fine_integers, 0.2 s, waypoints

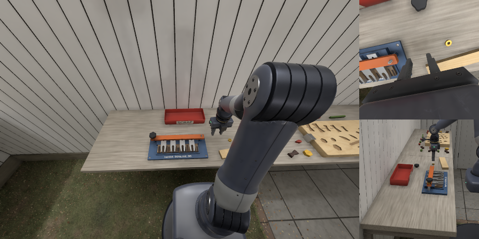R 421 -84 94, 0 -1 -100, 9 -100 1, 39. Base. Camera 19 150 673, 66 -2 -75, -4 -100 0
42123,-8361,9374,31316,1379,9,3933,0,0,0

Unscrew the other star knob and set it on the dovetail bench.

42073,-2895,9831,31357,2212,17,4333,-1,-2,-1
